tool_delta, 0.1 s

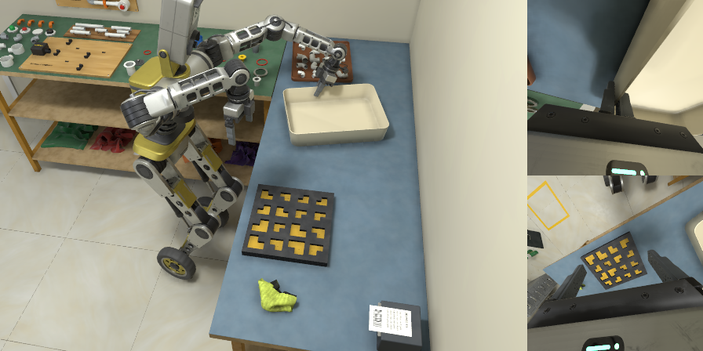R -88 951 1090, 0 100 0, 41 0 91, 110. L 212 1243 1660, -40 91 -12, 17 -6 -98, 5. Base. Camera 1292, -1 73 68, 100 2 0

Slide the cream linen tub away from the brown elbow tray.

R500500500 L502518500494502483496 B500500500
